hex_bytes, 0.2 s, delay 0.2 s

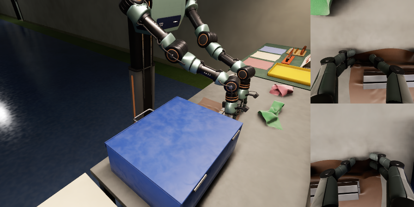R 407 619 759, 15 98 -14, -66 0 -75, 33, tips 0 -25 146, 12 25 147, -12 25 147. L 506 619 899, 6 99 -9, -67 -3 -75, 33, tips 0 25 146, 12 -24 147, -12 -25 147. Base. Camera 1458, 0 54 84, 100 0 0

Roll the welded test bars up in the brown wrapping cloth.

8087E0803800800800BDE800800800800800800800800800801827802800800800BCA800800800800800800800800800800800800
